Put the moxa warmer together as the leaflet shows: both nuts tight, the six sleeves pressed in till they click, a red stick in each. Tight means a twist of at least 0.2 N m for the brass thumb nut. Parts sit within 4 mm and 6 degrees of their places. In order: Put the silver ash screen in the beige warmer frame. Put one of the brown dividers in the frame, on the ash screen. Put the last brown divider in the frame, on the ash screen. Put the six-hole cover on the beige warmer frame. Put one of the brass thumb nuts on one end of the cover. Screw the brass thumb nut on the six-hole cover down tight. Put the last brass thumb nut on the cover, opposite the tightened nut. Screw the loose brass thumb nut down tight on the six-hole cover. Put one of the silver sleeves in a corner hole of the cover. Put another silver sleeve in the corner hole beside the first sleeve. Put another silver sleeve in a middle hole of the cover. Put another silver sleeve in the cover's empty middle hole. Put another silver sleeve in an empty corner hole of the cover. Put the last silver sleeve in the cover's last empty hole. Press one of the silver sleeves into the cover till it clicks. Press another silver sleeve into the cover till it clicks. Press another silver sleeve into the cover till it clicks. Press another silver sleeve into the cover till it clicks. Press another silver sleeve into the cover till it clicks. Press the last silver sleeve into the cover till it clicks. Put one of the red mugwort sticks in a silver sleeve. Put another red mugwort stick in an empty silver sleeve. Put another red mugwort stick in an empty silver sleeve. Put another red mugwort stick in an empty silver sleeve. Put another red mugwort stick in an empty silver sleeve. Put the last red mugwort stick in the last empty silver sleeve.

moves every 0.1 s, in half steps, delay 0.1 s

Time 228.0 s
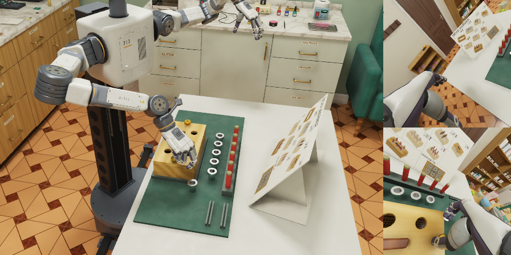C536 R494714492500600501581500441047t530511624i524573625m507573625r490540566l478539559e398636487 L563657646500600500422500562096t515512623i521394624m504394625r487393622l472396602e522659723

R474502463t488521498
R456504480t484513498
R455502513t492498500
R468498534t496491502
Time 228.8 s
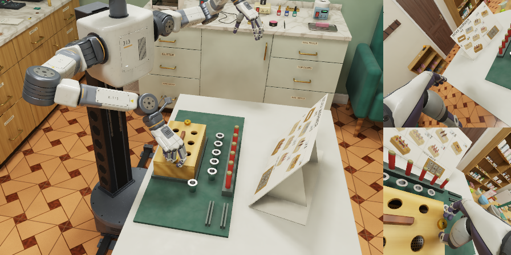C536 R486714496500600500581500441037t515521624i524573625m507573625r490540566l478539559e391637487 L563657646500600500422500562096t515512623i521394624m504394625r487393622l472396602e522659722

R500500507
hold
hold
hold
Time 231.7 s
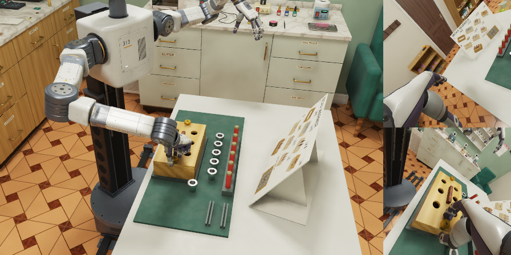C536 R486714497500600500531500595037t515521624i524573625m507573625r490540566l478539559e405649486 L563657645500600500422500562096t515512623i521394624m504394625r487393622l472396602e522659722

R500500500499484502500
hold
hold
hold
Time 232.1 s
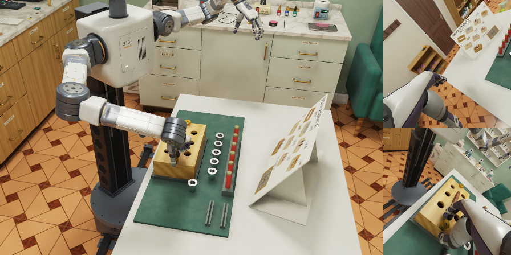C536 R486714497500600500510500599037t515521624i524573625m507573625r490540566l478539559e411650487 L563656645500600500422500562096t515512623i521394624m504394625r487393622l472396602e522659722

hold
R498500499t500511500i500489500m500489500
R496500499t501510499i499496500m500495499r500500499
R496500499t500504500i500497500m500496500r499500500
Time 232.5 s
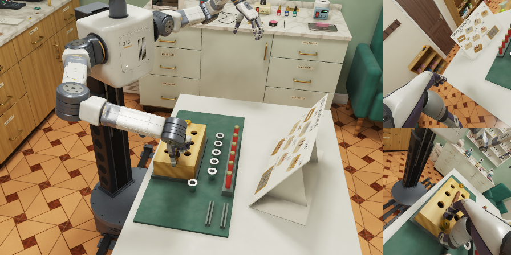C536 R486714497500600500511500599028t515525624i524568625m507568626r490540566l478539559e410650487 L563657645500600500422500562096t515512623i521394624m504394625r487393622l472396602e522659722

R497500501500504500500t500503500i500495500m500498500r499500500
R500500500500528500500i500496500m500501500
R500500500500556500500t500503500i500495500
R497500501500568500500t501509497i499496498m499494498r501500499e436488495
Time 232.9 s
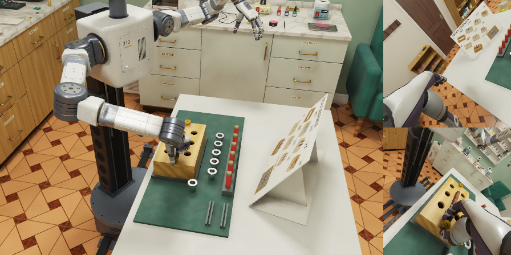C536 R486714497500600500519500598021t515529624i524564626m507567625r489540566l478539559e408650486 L563657645500600500422500562096t515512623i521394624m504394625r487393622l472396602e522659722

R497498501498568499500t503523491i498489496m499486495r501500497l501501498
R502498501499568497500t505535484i497483493m499480492
R502498501501566498500t504532485r500500497l501501497
R500498500501560498500t503530487i498484494m500483493r500500497
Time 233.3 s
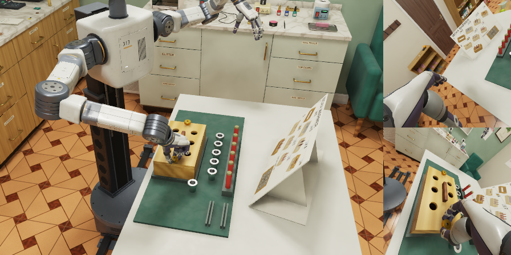C536 R486714497500600500569500572017t516532623i523562625m506566625r490540563l479540557e392647486 L563657645500600500422500563096t515512623i521394624m504394625r487393622l472396602e522659722

R500498500500554500500t501522492i499489496m500487495r500500497l500500498e469480503
R500498500500548500500t501520493i498490497m500488496r500500497l500500498
R500498500500544500500t501521492m499487495r500500497l500500498
R500498500500542500500t501516495i498492498m499490497l500501498
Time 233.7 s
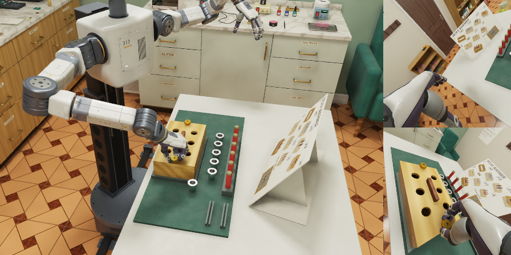C536 R486714498500600500591500541017t516532624i524562625m507566625r490540560l479540555e386644486 L563657645500600500422500562096t515512623i521394624m504394625r487393622l472396602e522659722

R500498500500538500500m499489496r500501497l500501498
R501498498500534500500t500514496i499492498m500490497l500501498e493478503
R501500498500534500500t500514496i499493498l500501498
R500500500500534500500r499501499
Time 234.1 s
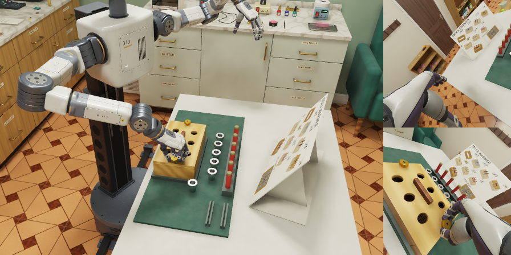C536 R486714498500600500599500514018t515531624i524563625m506566625r491541557l478541552e384640487 L563657645500600500422500562096t515512623i521394624m504394625r487393622l472396602e522659722

R498500499500534500500t501516495m500490496
R499500497499534502500t501513496i499495498m500492497r499502499
R501500498499534502500
R501498498500538500500t502514496i498494498m499491496
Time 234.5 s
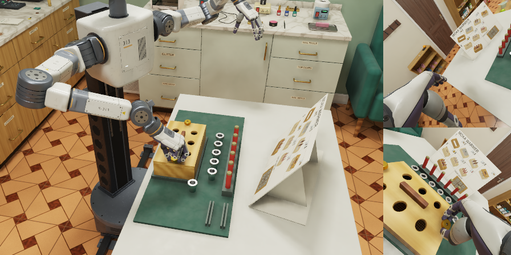C536 R486714498500600500599500490018t514531624i524562625m507566626r490542556l478542551e385639487 L563657646500600500422500562096t515512623i521394624m504394625r487393622l472396602e522659722

R499500497500540500500t502517495i498493498m499490496
R499500497500544500500t503515495e516498498
R499498497500548500500t503518494i498492498m500489496
R499498497500554500500t504519493i498491497m500489495
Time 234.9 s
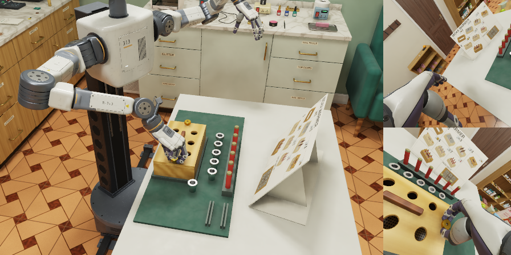C536 R486714498500600500592500460018t514531624i524562625m506566625r490543556l478542551e388640487 L563657646500600500422500562096t515512623i521394624m504394625r487393622l472396602e522659722

R499500497499560502500
R499500497499564502500t505518494i498492497
R499500497500568500500e562494501
R498498496500570500500t508519493m499488495
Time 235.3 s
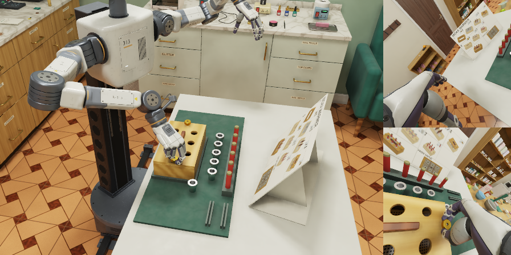C536 R487714498501600500566500425018t511531624i525561625m507566625r490543556l478542551e398640486 L563657646500600500422500562096t515512623i521394624m504394625r487393622l472396602e522659722

R497500493501572503500
R498500496501572503500t506520493m499487495e569498508
R497500498501572503500t506522492i498492497
R497500498501574503500t507524491m499486494
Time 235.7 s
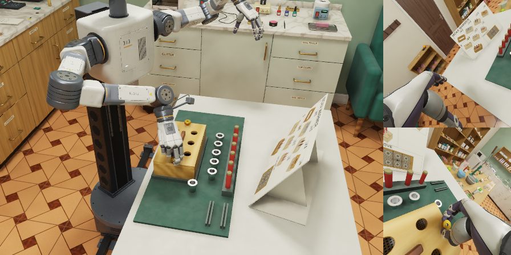C536 R487714498501600500521500402017t513531623i524560624m507566625r490543556l478542551e412640488 L563657645500600500422500563096t515512623i521394624m504394625r487393622l472396602e522659722

R495500497501574503500t508524491e565508515
R494500498501572503500t510523492i498494498m498485494
R494500498501572503500t512522492i498495498
R493502500501572503500t514521493m498486495e547500517
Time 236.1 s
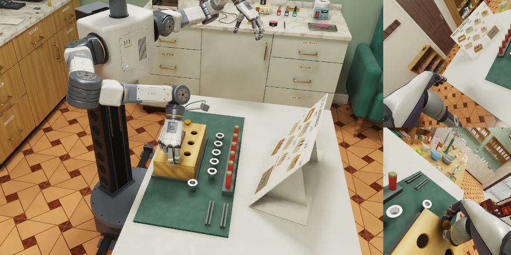C536 R488714498501600500468500405016t508532623i524559624m507566625r490543556l478542551e424643490 L563657645500600500422500562096t515512623i521394624m504394625r487393622l472396602e522659722

R493502500501568503500t516520494i498496499m499487495e543478519
R492500502502546504500t511518494i498498500
Rt500514495i499498500m499484494
Rt493508497i500496499m499489497
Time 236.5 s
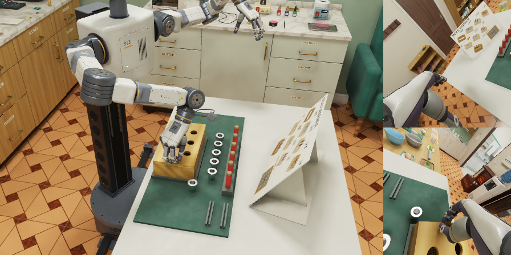C536 R488714496500600499435499424001t526544620i522557624m506563624r490543556l478542551e430640493 L563657645500600500422500562096t515512623i521394624m504394625r487393622l472396602e522659722

R495500511t491501500i500496499m500493498
Rt493499501i500498499
Rt492494502i500502500m500499499r500499502l500499501
Rt490483504i501510501m500506500r500498507l500499503
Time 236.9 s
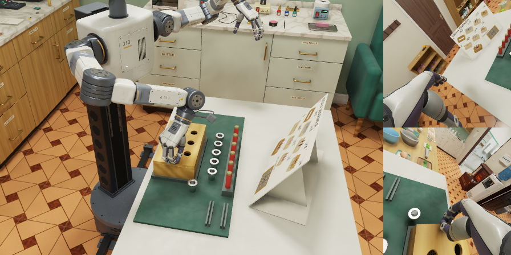C536 R487714496500600499434499425000t526546619i523557624m507561625r490543556l478542551e430640493 L563657645500600500422500563096t515512623i521394624m504394625r487393622l472396602e522659722

Rt489475505i501515502m500512501r500498506l501497506
Rt489472505i501514501m500512501l501498507
Rt487469505r500500502
Rt484467504i500503500m500502500r500500502
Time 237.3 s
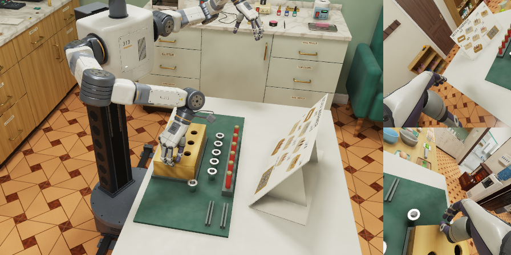C536 R487713495500600499434499425016t525541620i524572625m506572625r490540562l479539558e429640493 L563656645500600500422500563096t515512623i521394624m504394625r487393622l472396602e522659722

Rt482464503
Rt480461503r500500502
Rt479458502r500500502
R502506526504494501500t477457501
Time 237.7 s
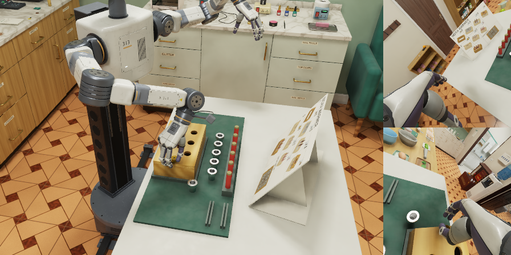C536 R486713494500600498433499426022t523536620i524573625m507573625r490540564l479539559e429640493 L562656644500600500422500563096t515512623i521394624m504394625r487393622l472396602e522659722

R503508528503480502500t476458499
R500504514499470502500t493490499e494492498
R499502502500466500500t509517502e482482495
R495502497503462499500t513523503
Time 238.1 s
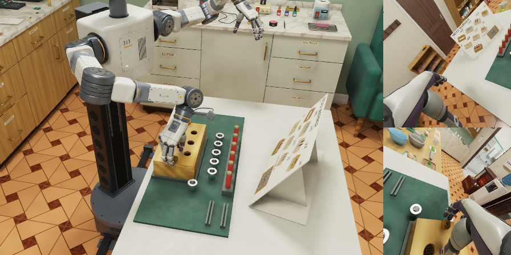C536 R487714498500600499445499416060t503498622i524573625m507573625r490540566l479539559e428638493 L563657646500600500422500562096t515512623i521394624m504394625r487393622l472396602e522659723

R496502499502450501500t510518501
R499500502500438500500
R501500503500432500500t502505500
R499500502500430500500t501503500e444486486
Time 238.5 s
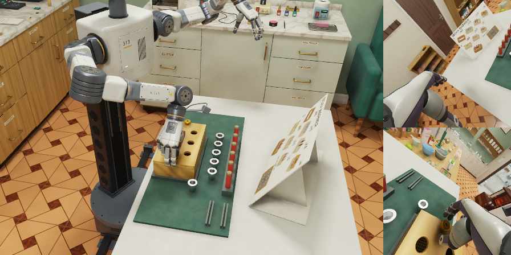C536 R486714498500600500476500403039t515519624i524573625m507573625r490540566l479539559e422637491 L563657645500600500422500562096t515512623i521394624m504394625r487393622l472396602e522659722

R498500499500430500500t500501500
R498500499500430500500
R498500499501430498500t500499500e432498490
R498500499501436498500
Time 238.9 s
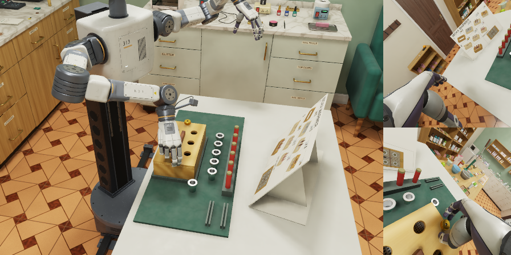C536 R486714498499600500534500406037t515521624i524573625m507573625r490540566l479539559e406635487 L563657645500600500422500563096t515512623i521394624m504394625r487393622l472396602e522659722

R498500499498460499500
hold
R500500500501498498500
hold
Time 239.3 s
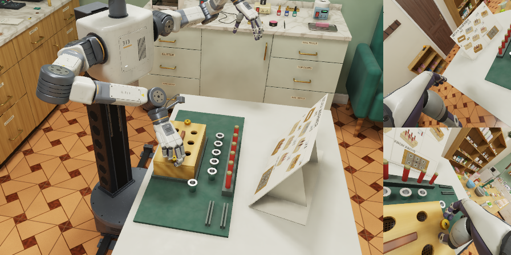C536 R486714498500600499556499417038t515520624i524573625m507573625r490540566l479539559e400635487 L563657645500600500422500562096t515512623i521394624m504394625r487393622l472396602e522659722

R500500500
hold
Rt500506500i500494500m500494500
R503500502t500504500i500498500m500498500
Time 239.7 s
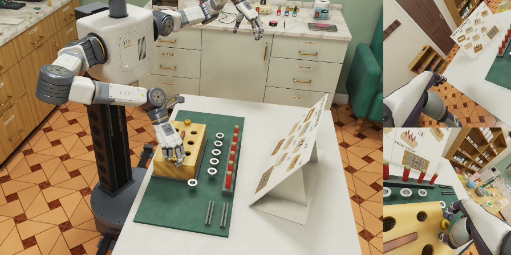C536 R486714498500600500556500417038t515520624i524573625m507573625r490540566l479539559e400635487 L563657645500600500422500562096t515512623i521394624m504394625r487393622l472396602e522659722

R502498504t501517496i499492498m499492497r500500499l500501499
Rt500505500i500495500m500495500r500500501l500500501
R500500500500504500500i500496500
R500500500500522500500t499494501i500498501m500503501
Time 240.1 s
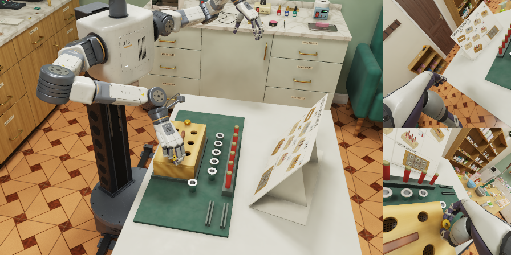C536 R486714498500600500556500417022t515530624i524566625m506567625r490540566l478539559e401635487 L563657645500600500422500562096t515512623i521394624m504394625r487393622l472396602e522659722

R502502501500542500500t500501500i500499500m500499500
R502500501499552502500t501518495i499492498m499491497r500500498l501501498e553494507
R500500500501554503500t504533487i498484494m499483493r500500497
R500500500500554500500t504535484i497482493m499482492l501500497
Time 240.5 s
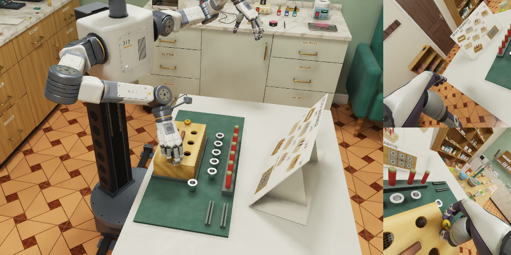C536 R487714498500600500529500404019t514531624i524565625m506565625r490540565l479539559e411635488 L563657645500600500422500562096t515512623i521394624m504394625r487393622l472396602e522659722

R500500500500554500500t505526489i498486495m500487494r500500497l501500497
R498498499500554500500r500500497e550504512
R498498499500554500500t509527488i497486495m500486494l501500498
R498498499499552502500t510528488m499485494r500500497l500500498
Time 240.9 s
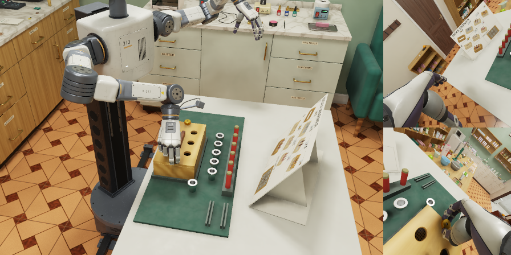C536 R487714498501600500489500401017t510532623i525563625m506565625r490540562l479540556e420637490 L563656645500600500422500562096t515512623i521394624m504394625r487393622l472396602e522659722

R500498500501554503500t511527489i497488496m499486494l500500498e540508512
R498500499502554501500t512525490i498489496m499486494r500501497l500500498
R494500501500554500500t509523491i498491497r500501497l500501498
R494500501500554500500t508522492i498493497m499486494l500501498
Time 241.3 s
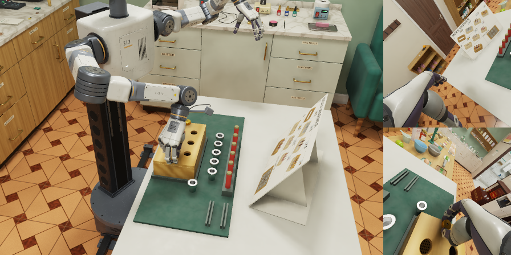C536 R488714498500600500456500410016t513532623i524561624m506566625r490540559l479540554e426638492 L563657645500600500422500562096t515512623i521394624m504394625r487393622l472396602e522659722

R496500502502550501500t508521492r500501498e528502512
R495500504502532501500i498494498l500501499
Rr500501499l500501499
Rt509522492i498493498m499484494r500501499
